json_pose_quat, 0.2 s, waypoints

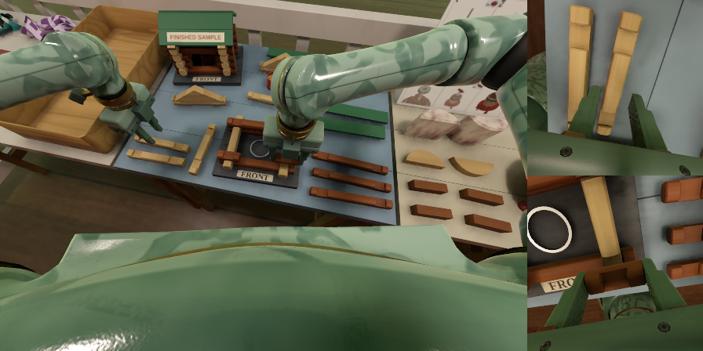R 346 -64 924, 0 -1 -100, -17 -98 1, 59. L 442 294 903, 0 -1 -100, 96 -28 0, 33. Base. Camera 134 -1 1323, 39 -1 -92, -2 -100 0
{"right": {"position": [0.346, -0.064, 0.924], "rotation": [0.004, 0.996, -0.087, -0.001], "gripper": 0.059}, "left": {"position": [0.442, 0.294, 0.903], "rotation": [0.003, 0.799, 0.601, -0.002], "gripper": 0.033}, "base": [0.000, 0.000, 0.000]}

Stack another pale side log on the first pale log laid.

{"right": {"position": [0.345, -0.063, 0.923], "rotation": [0.002, 0.996, -0.089, -0.002], "gripper": 0.049}, "left": {"position": [0.443, 0.295, 0.903], "rotation": [0.003, 0.797, 0.604, 0.000]}}
